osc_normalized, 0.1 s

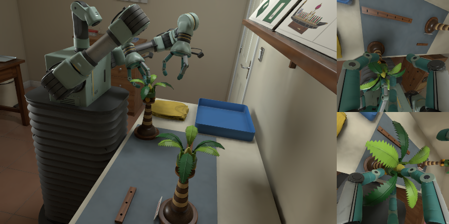R 301 55 272, 55 -31 -78, -9 -94 32, 43, tips 0 -30 146, 25 15 146, -25 14 147. L 448 41 338, -9 -37 -93, 63 -74 23, 70, tips 0 43 146, 37 -21 147, -37 -21 146. Base. Camera 571 -990 648, -12 89 -43, 98 18 10

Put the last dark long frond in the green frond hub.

[0.000, 0.000, 0.000, 0.000, 0.000, 0.000, 0.33, 0.000, 0.000, 0.000, 0.000, 0.000, 0.000, 0.000, 0.000, 0.000, 0.000, 0.000, 0.000, 0.000, 0.000, 0.000, 0.01, 0.000, 0.000, 0.000, 0.000, 0.000, 0.000, 0.000, 0.000, 0.000, 0.000, 0.000, 0.000]
